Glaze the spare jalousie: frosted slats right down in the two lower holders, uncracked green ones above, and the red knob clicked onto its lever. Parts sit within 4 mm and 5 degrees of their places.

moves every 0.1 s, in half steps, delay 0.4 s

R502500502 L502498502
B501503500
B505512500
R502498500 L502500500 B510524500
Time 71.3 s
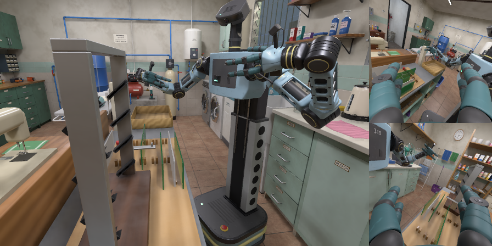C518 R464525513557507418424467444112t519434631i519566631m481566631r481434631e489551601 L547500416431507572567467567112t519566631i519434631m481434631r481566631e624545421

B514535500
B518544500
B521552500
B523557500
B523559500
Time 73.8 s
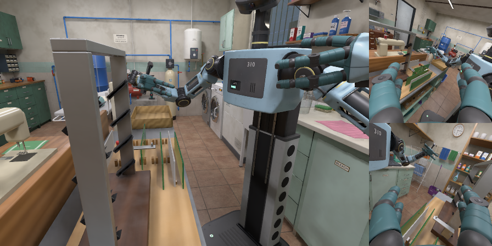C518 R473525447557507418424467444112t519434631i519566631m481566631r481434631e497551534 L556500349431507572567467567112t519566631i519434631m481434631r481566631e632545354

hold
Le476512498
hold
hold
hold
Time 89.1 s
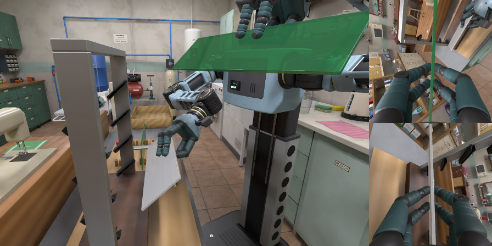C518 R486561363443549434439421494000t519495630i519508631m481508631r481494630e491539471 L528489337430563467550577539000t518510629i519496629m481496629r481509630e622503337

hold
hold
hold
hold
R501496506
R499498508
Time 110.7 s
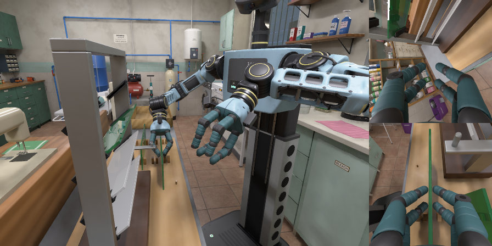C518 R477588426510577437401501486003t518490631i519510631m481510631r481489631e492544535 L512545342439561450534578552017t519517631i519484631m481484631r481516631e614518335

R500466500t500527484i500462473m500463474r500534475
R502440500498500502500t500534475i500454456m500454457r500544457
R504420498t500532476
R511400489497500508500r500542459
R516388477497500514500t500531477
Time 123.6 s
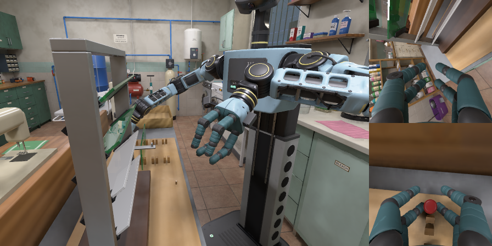C518 R414595476438577484475500597039t518473631i519527631m481516629r481484630e493535545 L512545342439561450534578552017t519517631i519484631m481484631r481516631e614518335

R564414424500484500500e483490483
R571422418500482500500
R575426413500482498500
R575428411500480498500
R577430411498480500500
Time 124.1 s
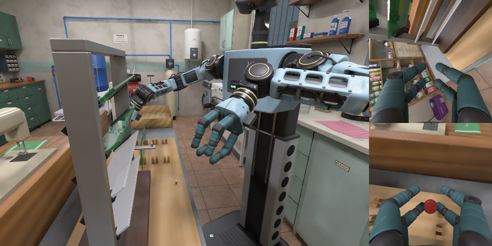C518 R423575465439576480469500595039t518473631i519527631m481516629r481484630e491531545 L512545342439561449534578552017t519517631i519484631m481484631r481516631e613518335

R577432413498480500500
R579438411500478500500e468508430
R579444409500478500500e469506422
R580454405500476500500e472506412
R580464401500476500500e478508408
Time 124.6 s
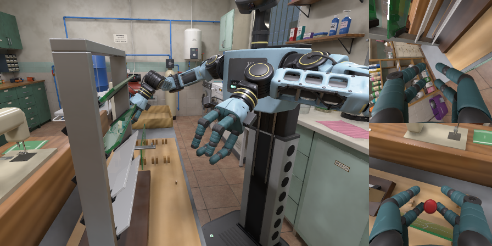C518 R439559445443576471455500589039t518473631i519527631m481516629r481484630e485533535 L512545342439561449534578552017t519517631i519484631m481484631r481516631e613518335

R582480399500476500500e484510403
R580496399498478500500e492512404
R572518407498480498500e501518418
R560538423498482498500e509522437
R540546450e511522465
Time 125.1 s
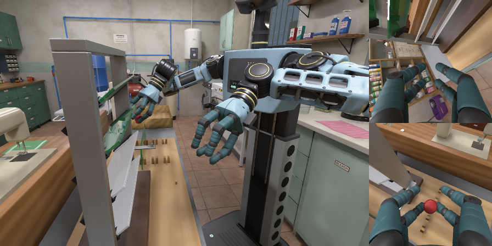C518 R457550423449577462440499580039t518473631i519527631m481516629r481484630e479535515 L512545342439561449534578552017t519517631i519484631m481484631r481516631e613518335

R522544476498494500500
R509530493
R504514500500498500500
hold
hold
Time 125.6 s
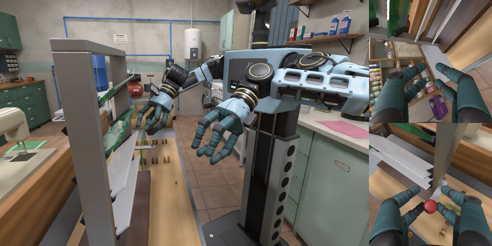C518 R469557406454577456431500573039t518473631i519527631m481516629r481484630e480539502 L512545342439561450534578552017t519517631i519484631m481484631r481516631e613518335

R500498504
hold
R500502504496500502500
R500504504494500504500
R502508504492500505500
R502508504492500505500
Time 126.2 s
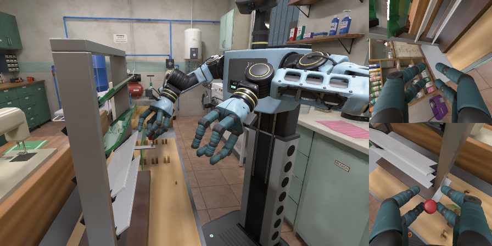C518 R469559406454577456431500572039t518473631i519527631m481516629r481484630e481540502 L512545342439561450534578552017t519517631i519484631m481484631r481516631e614518335

R502508504493500507500
R502508504493500507500
R500514504
R500522504
R500524502
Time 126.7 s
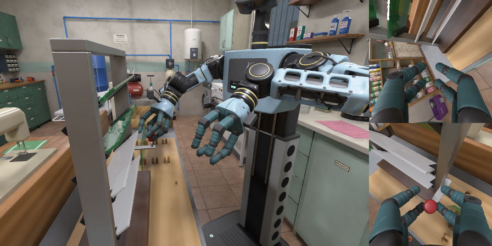C518 R469560406451573452430501572039t518473631i519527631m481516629r481484630e481541505 L512545342439561450534578552017t519517631i519484631m481484631r481516631e614518335

R502522502
R500514502
hold
hold
R500500502
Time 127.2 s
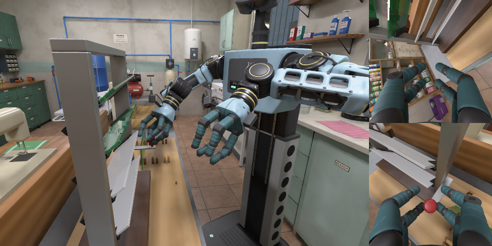C518 R469565407450571451431501572039t518473631i519527631m481516629r481484630e483543507 L512545342439561450534578552017t519517631i519484631m481484631r481516631e614518335

hold
Rm500501499r500499499
Rm500511499r500488499
Rr500489499
Rm500511499r500488499
Rm500509501r500492501
Rm500504502r500497502
Rr500500502
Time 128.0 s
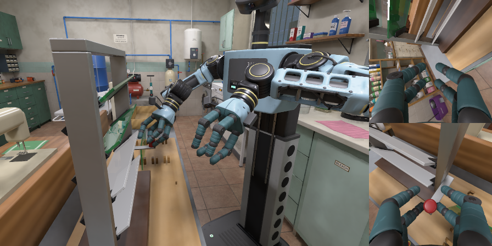C518 R469566407450571451431501572039t518473631i519527631m481520629r481479629e483544507 L512545342439561450534578552017t519517631i519484631m481484631r481516631e613518335

Rm500499502
Rr500502501
hold
hold
hold
hold
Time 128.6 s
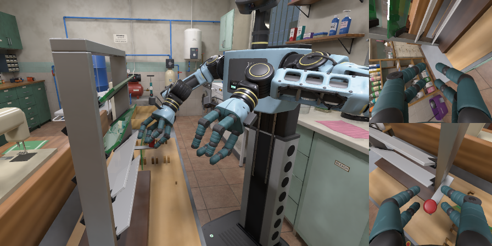C518 R469566406450571450431501572039t518473631i519527631m481528631r481471631e483544507 L512545342439561450534578552017t519517631i519484631m481484631r481516631e614518335

R500500504
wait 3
R502486504
R502472504
R502458502e489482491
R502452500e489478487
R513460493e492484479
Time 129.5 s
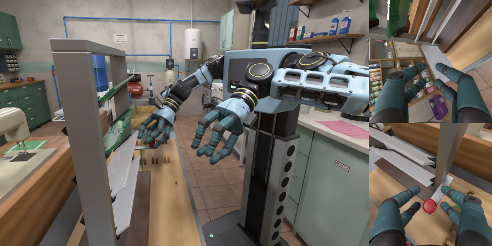C518 R469565407450571451431501572039t518473631i519527631m481528631r481472631e483544507 L512545342439561450534578552017t519517631i519484631m481484631r481516631e614518335

R525472484
R534490479
R534502477
R525510484
R514514495
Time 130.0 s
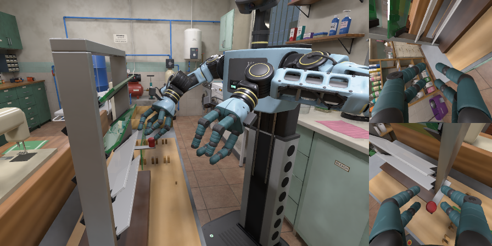C518 R471557405450571450431501572039t518473631i519527631m481528631r481472631e481541504 L512545342439561450534578552017t519517631i519484631m481484631r481516631e614518335

R504516502
R500518504
R500522504
R498524502m500501501
R498524502m500503502
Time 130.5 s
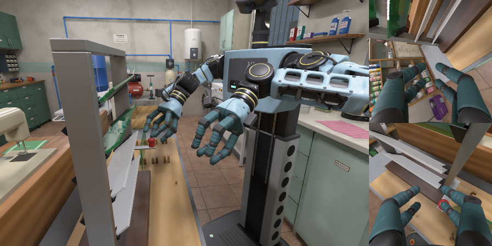C518 R476558402450571450431501572039t518473631i519527631m481528631r481472631e482542499 L512545342439561450534578552017t519517631i519484631m481484631r481516631e614518335

hold
Rm500504503
Rm500503503
Rm500502503
R498520502
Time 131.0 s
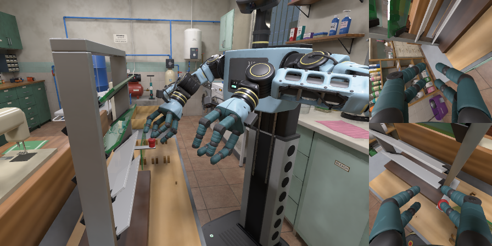C518 R476559402448570451430499572039t518473631i519527631m481527630r481472631e483542499 L512545342439561450534578552017t519517631i519484631m481484631r481516631e613518335

R500508502498500496500
R500492502498500498500m500503503
R506466503m500504502e491484491
R519442506498500500500m500505501
R547432512m500500499
R573442514m500498498
R590462516
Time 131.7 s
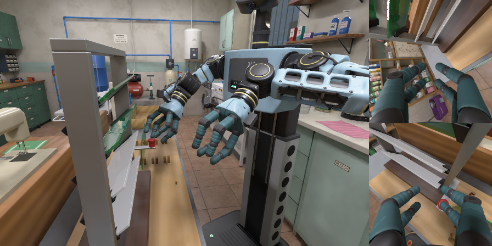C518 R476557402448570451430499572039t518473631i519527631m481529633r481472631e482542498 L512545341439561450534578552017t519517631i519484631m481484631r481516631e613518335

R592482514e512502455
R575494514e511502463
R555500509
R531500507
hold
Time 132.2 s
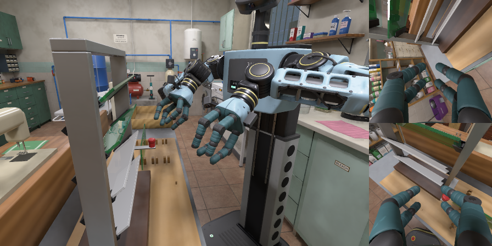C518 R489546404448570451430499571039t518473631i519527631m481529632r481472631e482540490 L512544342439561450534578552017t519517631i519484631m481484631r481516631e614518335

hold
hold
hold
hold
hold
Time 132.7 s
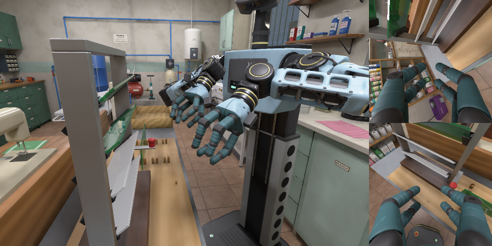C518 R498546405448570451430499572039t518473631i519527631m481528631r481472631e483540486 L512545342439561450534578552017t519517631i519484631m481484631r481516631e613518335

hold
hold
hold
hold
hold
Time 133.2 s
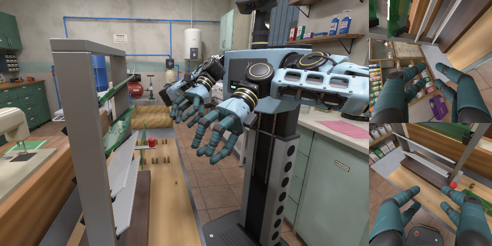C518 R498546405448570451430499572039t518473631i519527631m481528631r481472631e483540486 L512545342439561450534578552017t519517631i519484631m481484631r481516631e613518335

hold
hold
hold
hold
hold
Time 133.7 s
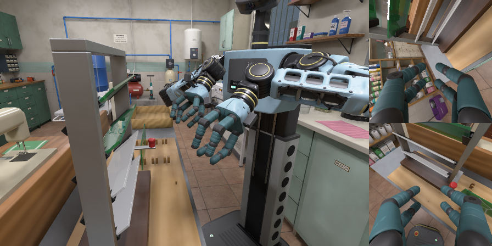C518 R498546405448570451430499572039t518473631i519527631m481528631r481472631e483540486 L512545342439561450534578552017t519517631i519484631m481484631r481516631e613518335

done
